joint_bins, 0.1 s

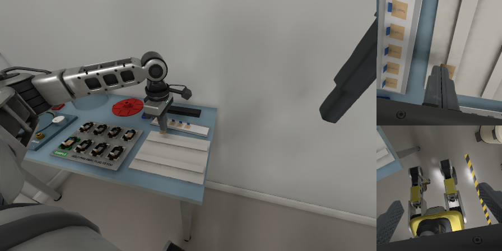R joints 140 34 -89 112 -40 100 -98, 267 -97 334, 0 0 -100, 0 -100 0, 110. L joints 76 60 -75 108 84 -95 -34, 424 276 59, 1 0 -100, -99 -16 -1, 0. Torso joints 327. Base. Head 25 42. Camera 116 35 407, 67 31 -67, 42 -91 0

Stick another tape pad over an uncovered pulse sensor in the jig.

128 128 128 128 128 128 128 255 125 144 130 140 130 130 126 0 128 128 128 128 128 128
